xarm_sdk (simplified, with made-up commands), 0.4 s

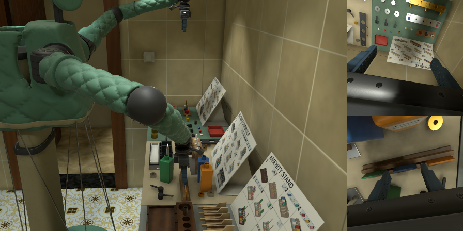R 627 -212 64, 7 0 -100, 0 -100 0, 61. L 672 619 665, 0 0 -100, 0 100 0, 110. Base. Camera 516 -1446 835, 4 93 -35, 100 -4 1
right.set_servo_cartesian([626.6, -211.9, 64.5, -180.0, -4.1, 0.1])
right.set_gripper_position(472)
left.set_servo_cartesian([672.1, 618.5, 664.7, -180.0, 0.0, -180.0])
left.set_gripper_position(850)
base.move(0.0, 0.0, 0.0)

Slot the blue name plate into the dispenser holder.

right.set_servo_cartesian([626.2, -211.3, 49.3, -180.1, -3.9, 0.1])
right.set_gripper_position(316)
left.set_servo_cartesian([672.7, 619.3, 663.9, -180.0, -0.1, -180.0])
base.move(0.1, 0.0, 0.0)
